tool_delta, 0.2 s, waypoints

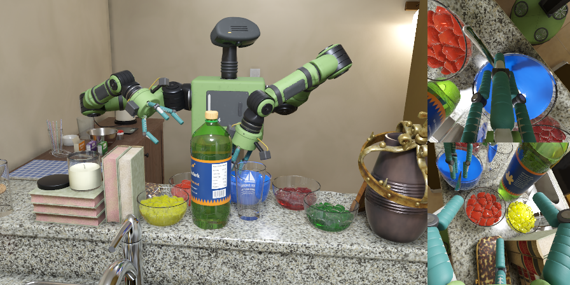R -129 270 1124, 69 55 -47, 2 -67 -74, 102. L 61 401 1145, -33 93 17, 39 -3 92, 28. Camera 491, 0 27 96, 100 -1 0

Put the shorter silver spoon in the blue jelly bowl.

R500500500 L500500470500500500500
